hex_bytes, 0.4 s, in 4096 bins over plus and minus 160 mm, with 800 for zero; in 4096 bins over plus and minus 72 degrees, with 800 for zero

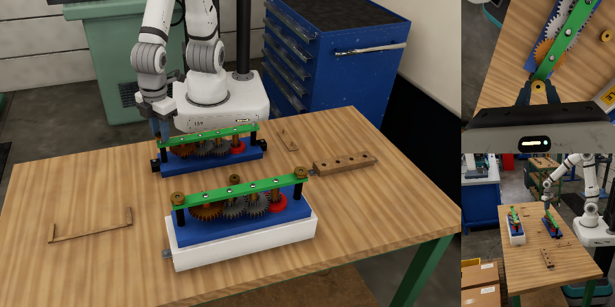R -201 600 829, -1 100 0, 77 0 -63, 28. Base. Camera 724, -1 63 78, 100 1 0

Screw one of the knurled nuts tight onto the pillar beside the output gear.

8057FC85D800800800FEB800800800
